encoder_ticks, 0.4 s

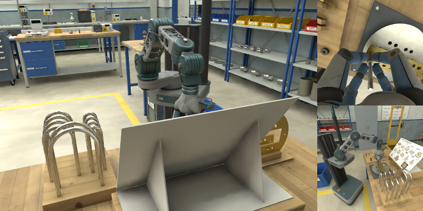R joints 27 -70 40 76 0 64 114, 551 247 103, 0 0 -100, 33 -94 0, 18, tips 0 -19 157, 19 0 157, 0 18 157, -19 0 157. Torso joints 578. Base. Camera 1393 470 561, -86 -35 -37, -37 93 -2
2352,1252,2503,2908,2051,2782,3344,18,0,-19,157,19,0,157,0,18,157,-19,0,157,578,0,0,2048

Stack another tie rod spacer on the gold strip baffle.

2346,1258,2486,2902,2052,2803,3343,35,0,-30,157,29,0,158,0,30,157,-29,0,157,578,0,0,2048
